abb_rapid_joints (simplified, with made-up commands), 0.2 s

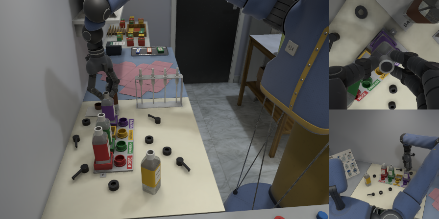R joints 116 32 -128 90 -69 24 -65, 847 -279 175, -5 -1 -100, -87 -48 5, 18, tips 0 -20 175, 15 20 177, -15 21 177. Torso joints 688. Base. Camera 848 684 710, -22 -80 -55, -96 26 0
MoveAbsJ [116.3,32.4,-128.0,89.5,-69.2,23.8,-65.5], v10, fine, tool0;
g_MoveTo 17.7;
Set_thumb [0.0,-19.9,175.5];
Set_index [15.2,19.6,177.2];
Set_middle [-15.2,20.9,177.5];
Set_torso [688.4];
Set_base [0.0,0.0,0.0];

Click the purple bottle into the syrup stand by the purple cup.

MoveAbsJ [117.2,32.4,-127.7,89.5,-70.1,24.6,-65.7], v80, fine, tool0;
g_MoveTo 23.3;
Set_thumb [0.0,-22.6,175.5];
Set_index [15.2,22.3,177.1];
Set_middle [-15.2,24.0,177.5];
